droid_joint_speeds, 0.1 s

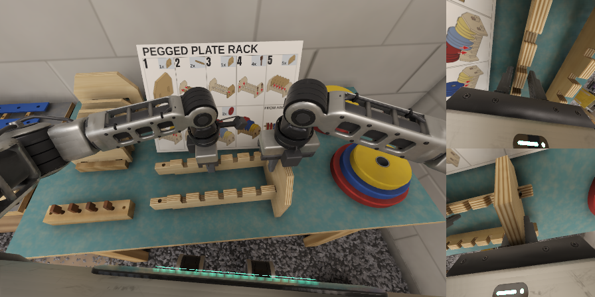R joints 57 37 -76 116 64 -96 66, 355 -112 94, 0 0 -100, 15 -99 0, 15. L joints 51 26 -74 103 57 -91 -11, 381 58 50, 1 -5 -100, -99 -15 0, 32. Torso joints 403. Base. Head 4 56. Camera 111 5 524, 56 4 -83, 7 -100 0

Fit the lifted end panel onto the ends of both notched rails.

[-0.07, 0.19, 0.09, 0.06, 0.06, 0.20, -0.14, 0.99, 0.19, 0.02, 0.16, 0.25, 0.22, -0.32, 0.12, 0.71, 0.001, 0.000, 0.000, 0.00, 0.00, 0.00]
